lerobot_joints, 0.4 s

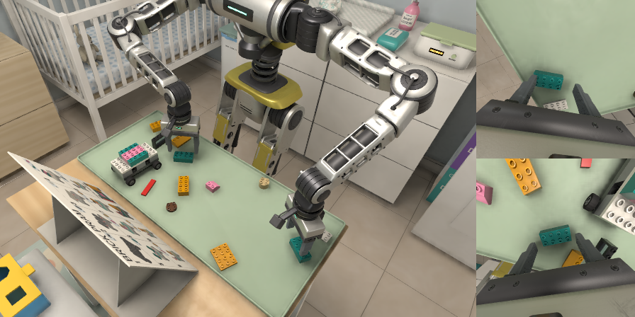R joints 72 12 -102 97 -110 77 -131, 351 12 53, 0 0 -100, 65 -76 0, 76. L joints 84 83 -116 96 -95 58 -13, 345 472 54, 0 0 -100, -47 -89 0, 72. Torso joints 456. Base. Camera 789 657 787, -52 -48 -71, -71 71 4
{"right_j1.pos": 71.6, "right_j2.pos": 12.5, "right_j3.pos": -102.2, "right_j4.pos": 97.5, "right_j5.pos": -110.5, "right_j6.pos": 76.9, "right_j7.pos": -131.3, "right_grip.pos": 69, "left_j1.pos": 84.4, "left_j2.pos": 82.9, "left_j3.pos": -116.4, "left_j4.pos": 96.2, "left_j5.pos": -94.6, "left_j6.pos": 58.3, "left_j7.pos": -12.9, "left_grip.pos": 65, "t1.pos": 456.2, "forward.pos": 0.0, "left.pos": 0.0, "turn_left.pos": 0.0}

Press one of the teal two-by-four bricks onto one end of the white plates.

{"right_j1.pos": 71.6, "right_j2.pos": 12.4, "right_j3.pos": -102.2, "right_j4.pos": 97.4, "right_j5.pos": -110.5, "right_j6.pos": 77.0, "right_j7.pos": -131.3, "right_grip.pos": 69, "left_j1.pos": 83.7, "left_j2.pos": 83.6, "left_j3.pos": -116.1, "left_j4.pos": 93.6, "left_j5.pos": -93.1, "left_j6.pos": 57.9, "left_j7.pos": -14.9, "left_grip.pos": 65, "t1.pos": 456.2, "forward.pos": 0.0, "left.pos": 0.1, "turn_left.pos": 0.0}
